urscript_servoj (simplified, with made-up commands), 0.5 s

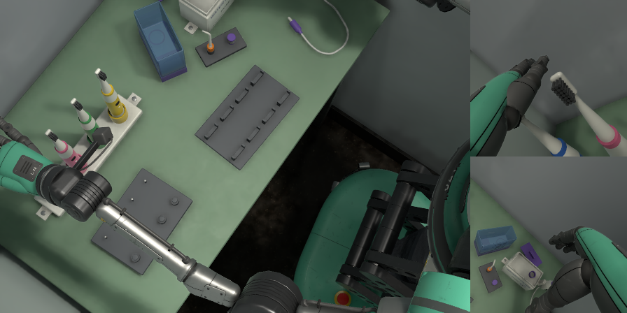R joints 66 27 -21 96 34 -109 22, 576 -223 353, 0 0 -100, 100 0 0, 96, tips 15 -12 123, 21 106 124, 4 106 125, -13 107 122, -28 104 102. L joints 68 19 -39 45 26 -34 19, 806 241 188, 46 0 -89, -89 1 -46, 29, tips 55 -104 74, 27 -143 97, 4 -153 102, -17 -145 97, -40 -123 85. Torso joints 283. Base. Camera 344 348 1309, 9 -24 -97, -91 -42 2
right: servoj([1.1565, 0.4704, -0.3602, 1.6752, 0.5987, -1.9028, 0.3903])
right: rq_move(0)
right: set_thumb([0.015, -0.012, 0.123])
right: set_index([0.021, 0.106, 0.124])
right: set_middle([0.004, 0.106, 0.125])
right: set_ring([-0.013, 0.107, 0.122])
right: set_little([-0.028, 0.104, 0.102])
left: servoj([1.1874, 0.3317, -0.6832, 0.7771, 0.4521, -0.5881, 0.3265])
left: rq_move(178)
left: set_thumb([0.055, -0.104, 0.074])
left: set_index([0.027, -0.143, 0.097])
left: set_middle([0.004, -0.153, 0.102])
left: set_ring([-0.017, -0.145, 0.097])
left: set_little([-0.040, -0.123, 0.085])
set_torso([0.283])
set_base([0.000, 0.000, 0.0000])

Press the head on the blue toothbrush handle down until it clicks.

right: servoj([1.1566, 0.4692, -0.3618, 1.6761, 0.5977, -1.9037, 0.3916])
left: servoj([1.1416, 0.4590, -0.6479, 1.0291, 0.5618, -0.7115, 0.2637])
left: set_ring([-0.017, -0.144, 0.098])
left: set_little([-0.039, -0.122, 0.085])
